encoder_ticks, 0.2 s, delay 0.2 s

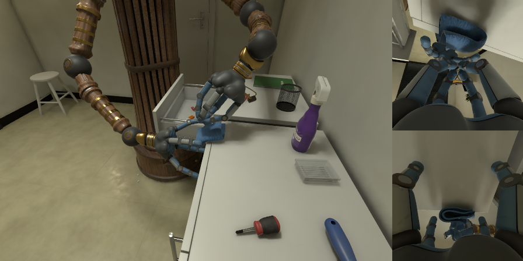R joints 76 35 -108 72 -15 35 -3, 732 -185 736, 71 70 -4, -50 55 67, 195, tips 0 -109 179, 108 0 179, 0 109 179, -108 0 179. L joints 9 64 -77 58 97 -71 -115, 742 -176 875, -21 -58 -79, 85 29 -44, 13, tips 0 16 179, 16 0 179, 0 -16 179, -16 0 179. Torso joints 353. Camera 1188 -504 1223, -67 45 -59, 56 83 -1
2907,2449,817,2862,1882,2442,2016,195,0,-109,179,108,0,179,0,109,179,-108,0,179,2152,2780,1171,2712,3149,1245,744,13,0,16,179,16,0,179,0,-16,179,-16,0,179,353

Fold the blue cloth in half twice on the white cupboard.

2907,2449,817,2862,1882,2442,2017,195,0,-109,179,110,0,179,0,109,178,-109,0,179,2153,2780,1172,2709,3150,1243,741,13,0,15,178,16,0,180,0,-16,179,-17,0,179,353
